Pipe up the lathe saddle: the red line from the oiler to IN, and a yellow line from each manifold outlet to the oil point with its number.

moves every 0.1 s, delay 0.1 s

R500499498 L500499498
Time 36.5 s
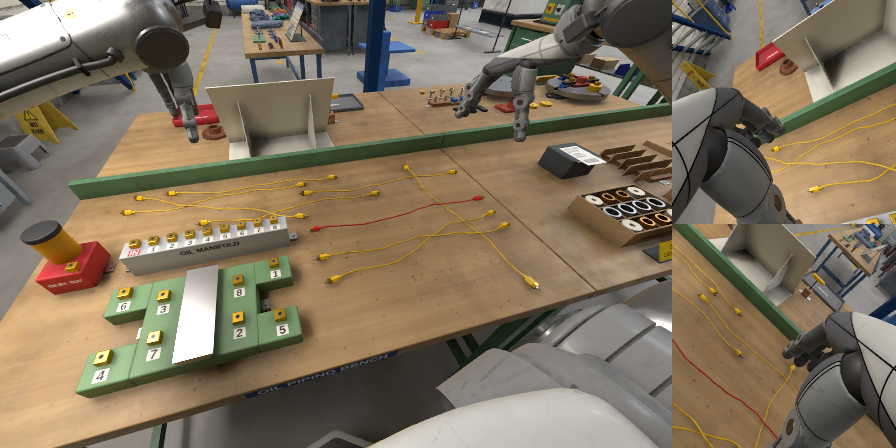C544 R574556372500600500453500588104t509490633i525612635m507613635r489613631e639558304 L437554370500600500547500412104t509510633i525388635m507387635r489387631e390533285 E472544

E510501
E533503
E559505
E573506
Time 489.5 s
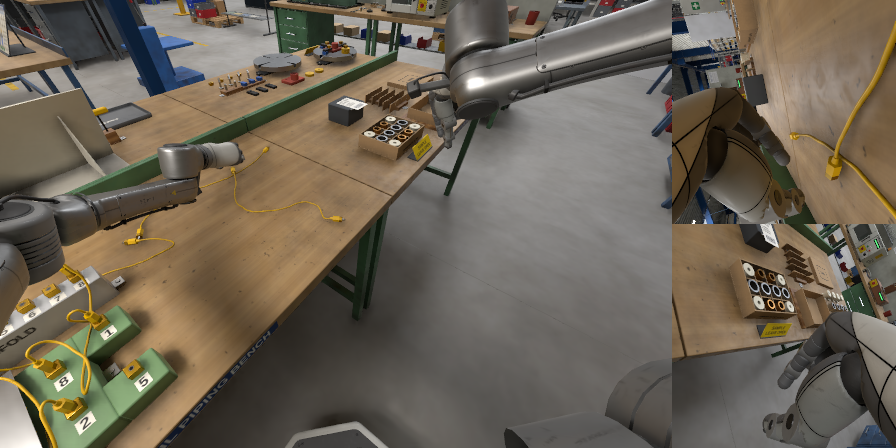C546 R562574385531595500500500600016t515528634i517573635m507547580r489543571e617502307 L415623438465551578409500460013t515470634i517428635m507453580r489457571e390572306 E491546

L499525502500495500500t500494499i500505499m499500500r500500499
L499520500t499504501i499496501m500500501r500500501
L499513499501499500500
L499508498
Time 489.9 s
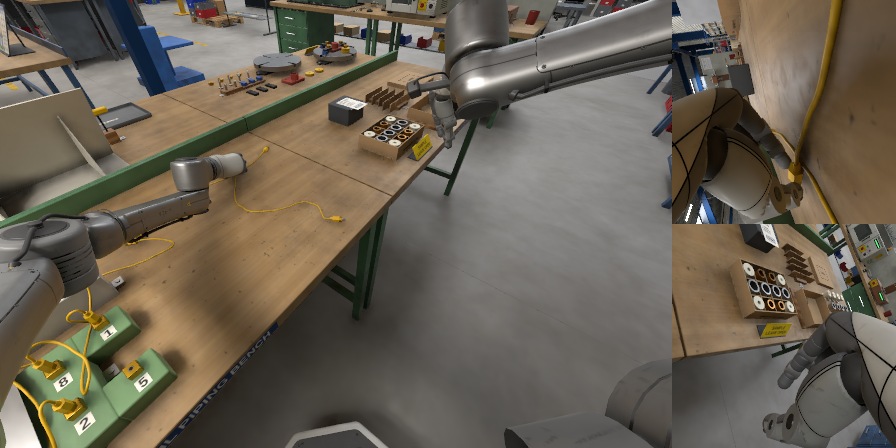C546 R562574384531595500500500600016t515528634i517573635m507547580r489543571e617502307 L414633439461552576411500454009t516467634i517431635m507453580r489457571e396582307 E491546

L501503498
hold
hold
Lt500499500i500500501
L500501498t501495500i501503500
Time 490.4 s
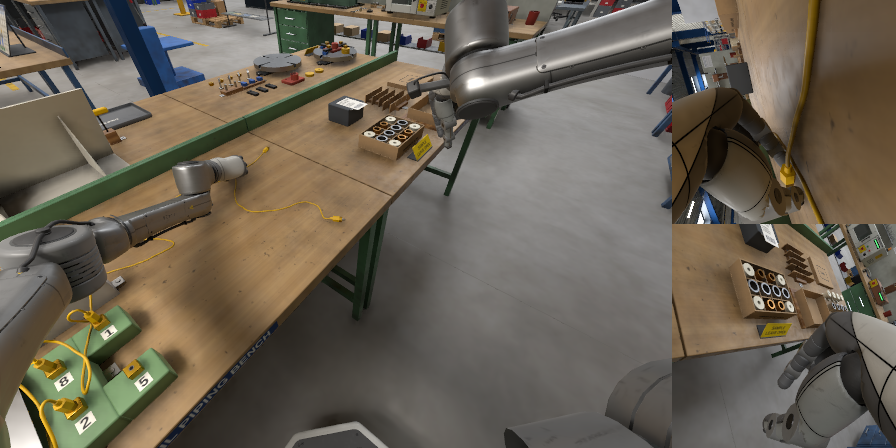C546 R562574385531595500500500600016t515528634i517573635m507547580r489543571e617502307 L414634439460551576411500454012t515469634i516430635m507453580r489457571e397585307 E491546

Li501504500
Li501505500
Lt501495500i501506500
Lt501495500i501507500
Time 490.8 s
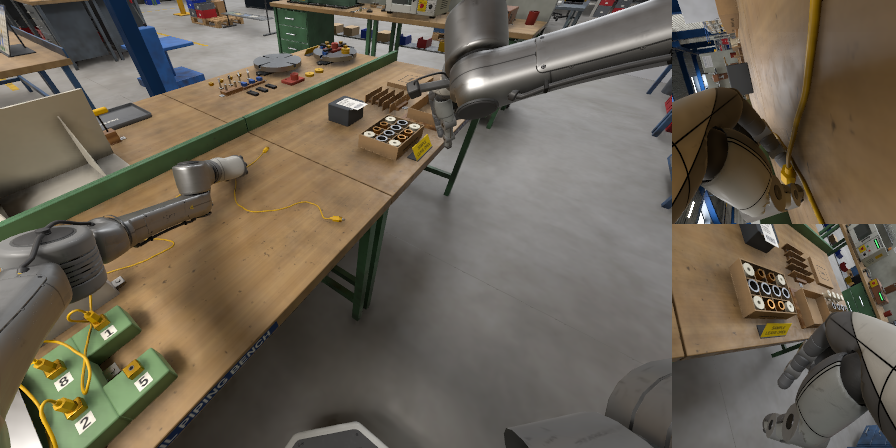C546 R562574385531595500500500600016t515528634i517573635m507547580r489543571e617502308 L415634439460551576411500454008t516466634i516431636m507453580r489457571e397585307 E491546

Lt501495500i501508499
Lt501494500i501509499
Lt501493499i501509499
Lt501491497i502510497
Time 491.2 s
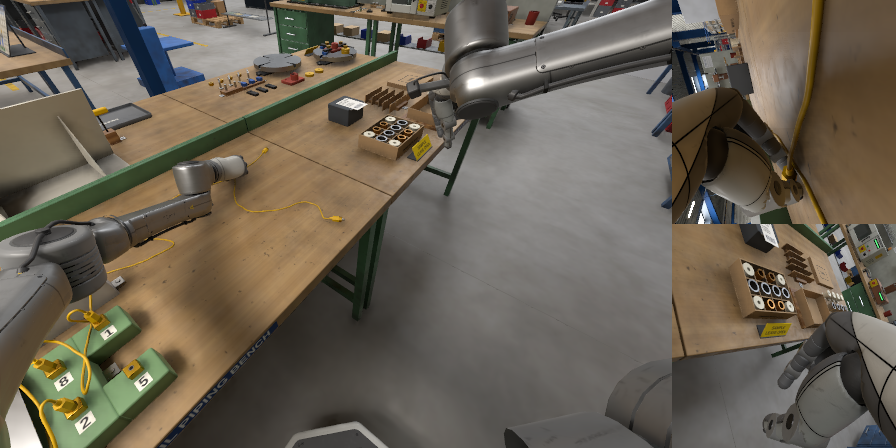C546 R562574385531595500500500600016t515528634i517573635m507547580r489543571e617502308 L415634439460551576411500454004t516464635i517435637m507453580r489457571e397585307 E491546

Lt503479493i504522492m500500497r500500497
Lt504470488i506531486
R499499499 Lt504468487i506533485m500500496r500500497
Lt504469487m500500497r500500497
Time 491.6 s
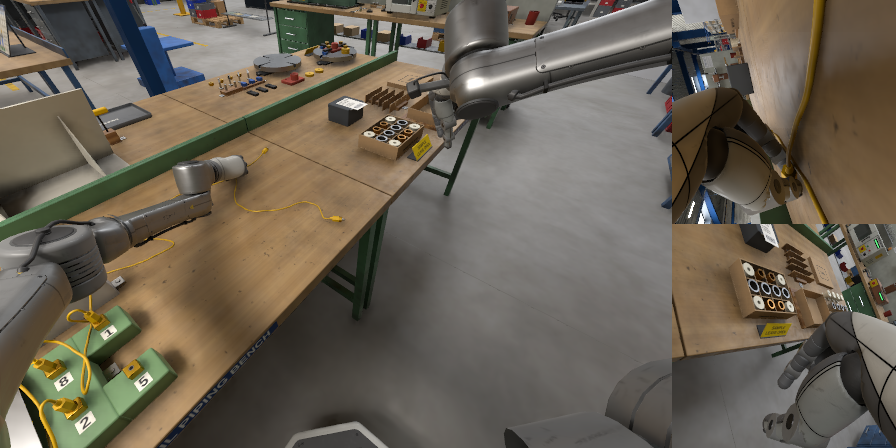C546 R562574385531595500500500600016t515528634i517573635m507547580r489543571e617502308 L415634439460551576411500454000t517461635i517437637m507453578r489457569e397585307 E491546

Lt503469487m500500497r500500497
Lt504469487m500500497r500500497
Lt504469487m500500497r500499497
Lt504465483i507536481m500500497r500499497
